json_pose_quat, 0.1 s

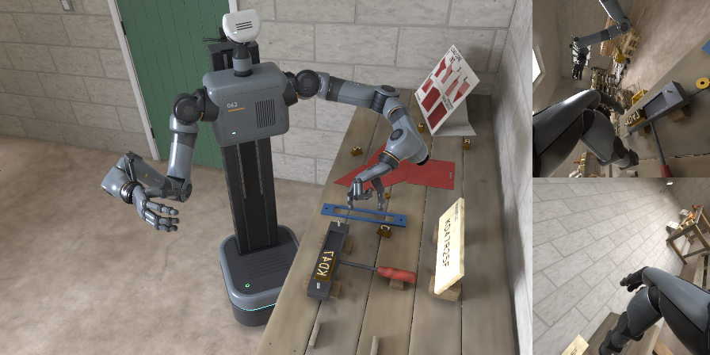R 561 -310 354, 29 94 -16, 95 -27 13, 96, tips 17 -13 122, 29 106 123, 6 107 125, -18 107 121. L 584 226 200, 52 -22 -83, 26 96 -9, 47, tips 17 -3 124, 27 -89 125, 6 -44 75, -13 -40 67. Base. Camera 1455 -263 1056, -78 17 -60, 27 96 -8
{"right": {"position": [0.561, -0.310, 0.354], "rotation": [0.347, -0.582, -0.493, -0.546], "gripper": 0.096, "thumb": [0.017, -0.013, 0.122], "index": [0.029, 0.106, 0.123], "middle": [0.006, 0.107, 0.125], "ring": [-0.018, 0.107, 0.121]}, "left": {"position": [0.584, 0.226, 0.200], "rotation": [0.281, 0.115, 0.949, -0.080], "gripper": 0.047, "thumb": [0.017, -0.003, 0.124], "index": [0.027, -0.089, 0.125], "middle": [0.006, -0.044, 0.075], "ring": [-0.013, -0.040, 0.067]}, "base": [0.000, 0.000, 0.000]}

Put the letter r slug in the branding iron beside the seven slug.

{"left": {"position": [0.583, 0.227, 0.200], "rotation": [0.281, 0.112, 0.950, -0.078], "gripper": 0.046, "index": [0.027, -0.088, 0.125], "middle": [0.006, -0.043, 0.075], "ring": [-0.013, -0.040, 0.066]}, "base": [0.000, 0.000, 0.113]}
